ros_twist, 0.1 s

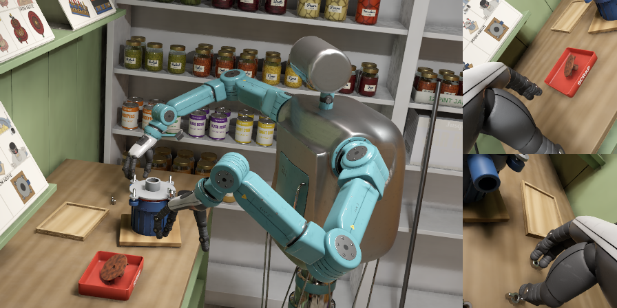R 481 -414 955, 0 1 -100, 90 43 0, 35, tips 15 22 125, 24 72 125, 6 72 125. L 513 271 1092, 0 -1 -100, -71 71 0, 95, tips 15 9 124, 21 -98 126, 4 -103 126. Base. Camera 861 1459 1760, -33 -88 -35, -94 31 9

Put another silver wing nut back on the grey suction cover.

right_twist: {linear: {x: 0.012, y: -0.069, z: -0.112}, angular: {x: 0.00, y: 0.00, z: 0.00}}
right_gripper: {position: 0.035}
right_thumb: {thumb_x: 0.000, thumb_y: 0.000, thumb_z: 0.000}
right_index: {index_x: 0.000, index_y: 0.000, index_z: 0.000}
right_middle: {middle_x: 0.000, middle_y: 0.000, middle_z: 0.000}
left_twist: {linear: {x: 0.000, y: 0.000, z: 0.000}, angular: {x: 0.00, y: 0.00, z: 0.00}}
left_gripper: {position: 0.095}
left_thumb: {thumb_x: 0.000, thumb_y: 0.000, thumb_z: 0.000}
left_index: {index_x: 0.000, index_y: 0.000, index_z: 0.000}
left_middle: {middle_x: 0.000, middle_y: 0.000, middle_z: 0.000}
cmd_vel: {linear: {x: 0.000, y: 0.000}, angular: {z: 0.00}}
